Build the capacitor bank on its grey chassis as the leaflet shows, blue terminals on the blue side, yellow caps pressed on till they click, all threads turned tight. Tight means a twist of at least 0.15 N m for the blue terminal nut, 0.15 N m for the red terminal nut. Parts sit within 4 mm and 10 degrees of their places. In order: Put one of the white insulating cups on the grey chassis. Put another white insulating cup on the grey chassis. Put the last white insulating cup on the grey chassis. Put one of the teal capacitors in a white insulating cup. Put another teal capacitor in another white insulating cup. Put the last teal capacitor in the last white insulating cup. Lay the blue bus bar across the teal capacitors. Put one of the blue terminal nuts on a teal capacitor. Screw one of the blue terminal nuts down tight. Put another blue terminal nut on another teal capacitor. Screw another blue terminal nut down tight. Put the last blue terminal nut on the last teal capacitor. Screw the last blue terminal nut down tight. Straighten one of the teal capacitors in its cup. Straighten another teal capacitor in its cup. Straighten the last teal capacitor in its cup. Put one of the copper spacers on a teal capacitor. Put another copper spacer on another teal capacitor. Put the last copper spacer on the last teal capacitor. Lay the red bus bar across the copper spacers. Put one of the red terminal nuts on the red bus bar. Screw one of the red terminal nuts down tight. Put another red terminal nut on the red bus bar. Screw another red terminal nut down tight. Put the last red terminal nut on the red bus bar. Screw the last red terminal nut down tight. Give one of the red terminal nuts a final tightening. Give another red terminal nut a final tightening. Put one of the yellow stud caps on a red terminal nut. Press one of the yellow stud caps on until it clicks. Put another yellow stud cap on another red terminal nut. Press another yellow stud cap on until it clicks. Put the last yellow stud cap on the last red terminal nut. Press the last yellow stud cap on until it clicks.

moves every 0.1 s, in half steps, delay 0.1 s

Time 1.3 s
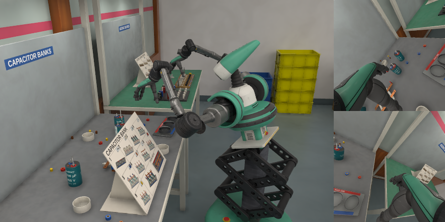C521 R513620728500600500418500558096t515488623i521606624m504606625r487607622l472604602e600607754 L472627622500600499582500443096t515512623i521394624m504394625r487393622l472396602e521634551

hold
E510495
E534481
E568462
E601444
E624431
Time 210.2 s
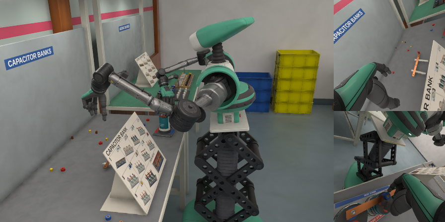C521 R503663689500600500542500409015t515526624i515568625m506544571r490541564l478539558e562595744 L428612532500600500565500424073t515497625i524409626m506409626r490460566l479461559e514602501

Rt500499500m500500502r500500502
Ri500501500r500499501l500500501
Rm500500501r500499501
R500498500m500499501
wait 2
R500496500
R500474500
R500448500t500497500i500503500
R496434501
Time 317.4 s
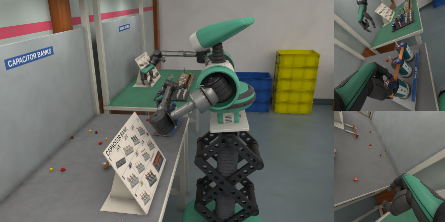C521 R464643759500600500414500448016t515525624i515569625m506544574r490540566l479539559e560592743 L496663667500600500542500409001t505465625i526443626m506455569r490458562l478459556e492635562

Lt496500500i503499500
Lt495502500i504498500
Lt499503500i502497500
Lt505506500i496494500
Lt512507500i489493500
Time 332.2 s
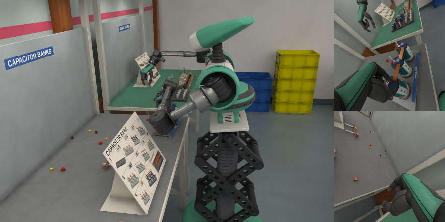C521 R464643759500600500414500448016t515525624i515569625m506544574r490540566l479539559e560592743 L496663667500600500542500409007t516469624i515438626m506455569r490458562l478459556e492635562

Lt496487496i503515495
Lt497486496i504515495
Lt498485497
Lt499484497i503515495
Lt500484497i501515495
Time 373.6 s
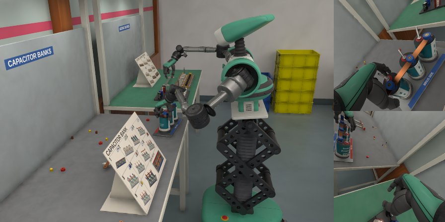C521 R504643801500600500413500450016t515525624i515569625m506544574r490540566l479539559e600592783 L492671667500600500579500439075t514497624i524406625m506409625r490460560l479461555e533630569

Lr500500502l500500502
Li500501500r500500502l500500502
Lr500500502
Lr500500502
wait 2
L500472500t500494500i500505500m500506500
L500444500t500489500i500511500m500511500
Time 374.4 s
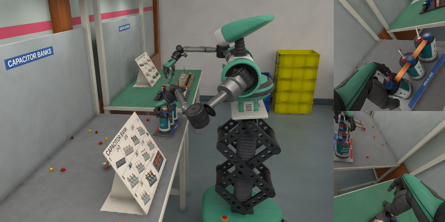C521 R504643801500600500413500450016t515525624i515569625m506544574r490540566l479539559e600592783 L492671667500600500579500439073t515497624i524409625m506409625r490460566l479461559e533630569

L500424500500502500500t500488500i500512500m500512500
L503426500499506499500t500489500i500512500m500512500
L501446499500516500500t500490500i500512500m500512500
L500470500500526500500t500491500i500505500m500505500
L501486499500534500500t500492500i500506500m500505500
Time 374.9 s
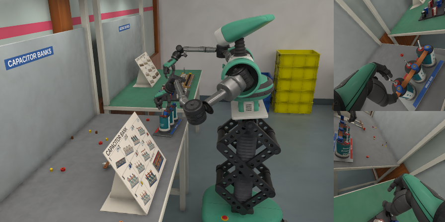C521 R504643801500600500413500450016t515525624i515569625m506544574r490540566l479539559e600592783 L492655667500600500575500433037t515480624i524428626m506428625r490460566l479461559e530625568

L500486500500538500500t500496499i499505499m500504499
L500486500500540500500t500500499i500503500m500502500
L500486500500540500500t500496499i500502499m500502499e498484494
L501488499500540500500t501487497i499506498m500506498r500500498l500500498e498486494
L504488499500540500500t500502501i500499500m500500501r500500501l501500500e496490498
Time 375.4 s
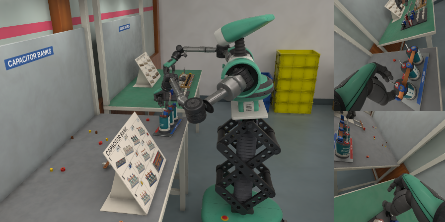C521 R504643801500600500413500450016t515525624i515569625m506544574r490540566l479539559e600592783 L492652667500600500548500412025t515473623i524434625m506432625r490460566l479461559e530621567

L504490499500540500500t500496499i500502500m500503499r500500499l501500500e497496503
L503490500500540500500t499506502i501496501m500497501r500500501l500500501e495496507
L504490499500540500500
L507494499500540500500i500497501
L509496498500540500500
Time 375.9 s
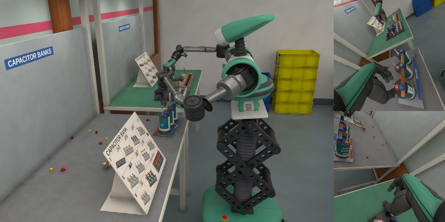C521 R504643801500600500413500450016t515525624i515569625m506544574r490540566l479539559e600592783 L493649666500600500515500401026t515473624i524433625m506432625r490460566l478461559e528620569

L510500499500540500500
L507504499500540500500
L506508500500538500500
L504508499500538500500
L504510499500540500500
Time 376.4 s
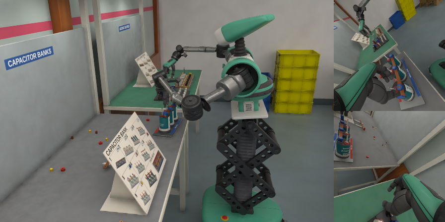C521 R504643801500600501413500450016t515525624i515569625m506544574r490540566l479539559e600592783 L495650666500600500480500402027t515474625i524432626m506432625r490460566l478461559e527621573

L501510499501540501500
L500512500500540500500
L500510500500540500500
L503512500500540500500
L501512499500538500500
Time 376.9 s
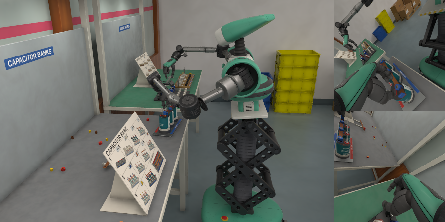C521 R504643801500600501413500450016t515525624i515569625m506544574r490540566l479539559e600592783 L496653666500600500450500413027t515474625i524432626m506432625r490460566l478461559e524622579

L500512500500534500500
L500510500500528500500
L500508500500522500500
hold
L500500500499504501500
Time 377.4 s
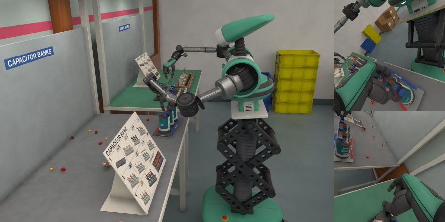C521 R504643801500600500413500450016t515525624i515569625m506544574r490540566l479539559e600592783 L496656666500600500427500432027t515474625i524432626m506432625r490460566l478461559e522622586

hold
hold
hold
L499510501e499498499
L496522501e500502500
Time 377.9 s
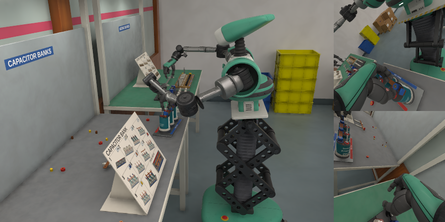C521 R504643801500600500413500450016t515525624i515569625m506544574r490540566l479539559e600592783 L496656666500600500427500432027t515474625i524432626m506432625r490460566l478461559e522622586

L496528498e501506499
L497526500
L499524499
L500520500
L500512500
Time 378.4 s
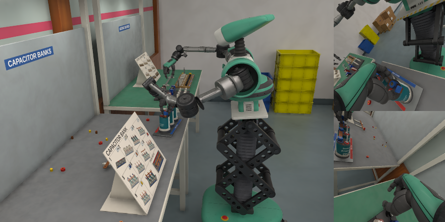C521 R504643801500600500413500450016t515525624i515569625m506544574r490540566l479539559e600592783 L495662666500600500427500432027t515474625i524432626m506432625r490460566l478461559e523623586

hold
hold
Lt500495500i500503500m500503500
Lt500493500i500506500m500505500
Li500506500m500505500
Lt500495500i500501500m500505500
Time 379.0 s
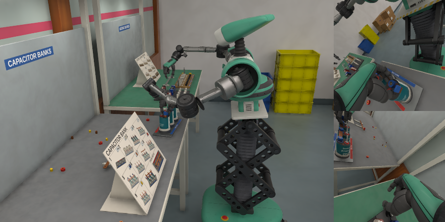C521 R504643801500600500413500450016t515525624i515569625m506544574r490540566l479539559e600592783 L495664666500600500427500432019t515469625i524434626m506435625r490460566l478461559e523624586

Lt500495500m500499500
Lt501495499i499506499m500503499
Lt502486495i498512497m499508497r500500498l501500498
Lt502481492i498515495m499511495r500500497
Lt502480492m500510495r500500497l501500497
Lt503479492i498514495m500510496r500500497
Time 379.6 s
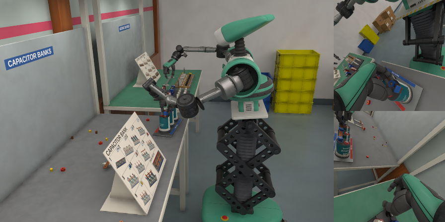C521 R504643801500600500413500450016t515525624i515569625m506544574r490540566l479539559e600592783 L495664666500600500427500432013t514465624i524436626m506438625r490460564l479461557e523624586

Lt504477491i497515495m500510496r500500497l501500498
Lt504475489i497516494m500511495r500500497l500500498
Lr500500497l500500498
Lt504475489m499512495l500500498
Li497517494r500499497l500499498
L501498499500502500500
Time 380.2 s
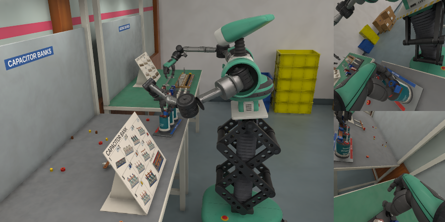C521 R504643801500600500413500450016t515525624i515569625m506544574r490540566l479539559e600592783 L495664667500600500427500432012t514465624i524436626m506438625r490460559l479461553e523624586

L501498499500512500500
L500498500500524500500t505475489r499499499l500499499
L500498500500530500500
L500498500500532500500
L500498500500532500500r500498499l500499499
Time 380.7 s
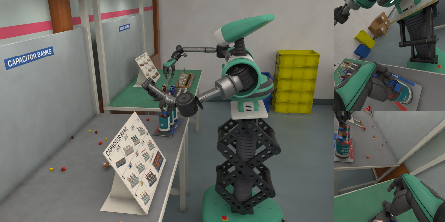C521 R504643801500600500413500450016t515525624i515569625m506544574r490540566l479539559e600592783 L495664667500600500418500443012t516465624i525437626m505439625r490458557l478459552e522623590

L501500499500532500500
L501500499500532503500
L500498497500532503500t499475489i496518493m501509495
L500498497500532500500
L500500497499530499500
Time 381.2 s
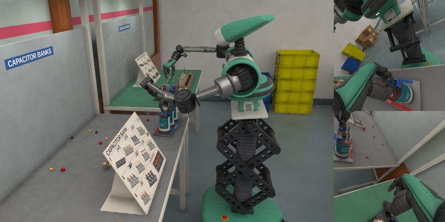C521 R504643801500600500413500450016t515525624i515569625m506544574r490540566l479539559e600592783 L495664667499600500405500468011t519464624i524436626m505441624r490457556l478458551e520621597

L501500499499532501500t496475489m501508496
L501498499499530501500
L500498497500520500500
Lt494475489
hold
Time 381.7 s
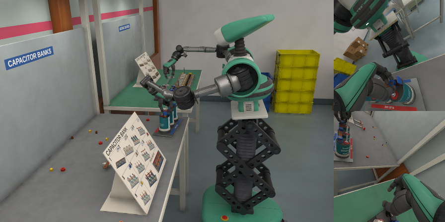C521 R504643801500600500413500450016t515525624i515569625m506544574r490540566l479539559e600592783 L495664667500600501400500492011t520464624i523435626m505441624r490457556l478458551e519619604

hold
L501498499500500500500t493476489i498520493
hold
hold
Lt492475489
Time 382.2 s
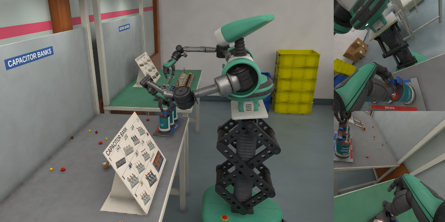C521 R504643801500600500413500450016t515525624i515569625m506544574r490540566l479539559e600592783 L495664667500600501400501492012t518465624i524435626m505441624r490457556l478458551e520619604

hold
hold
hold
L501498499
Lt498483493i498513496m500505498
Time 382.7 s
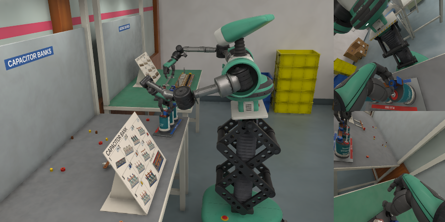C521 R504643801500600500413500450016t515525624i515569625m506544574r490540566l479539559e600592783 L495664668500600501400501491011t513464623i525436626m505441624r490457556l478458551e520619604

Lt500495498i499504499m500501499
Lt500501500i500499500m500499500
Lt500501500i500498500m500498500
Lt500501500i500498500m500498500
L500500500t500501500i500498500m500498500
Lt500505500i500497500m500495500r500501502l500501501
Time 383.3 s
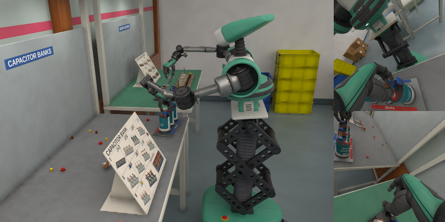C521 R504643801500600500413500450016t515525624i515569625m506544574r490540566l479539559e600592783 L495663667500600501400500491016t513467624i525434626m505439624r490457556l478458551e520619604

Lt501507500i499499500m501494501r500502504l500502504
Lt501507500m501496501r500503505l501503504
Lt501505501r500501506l501501505
Lt500501500r500500504
Lt500499500r500499503l500500503
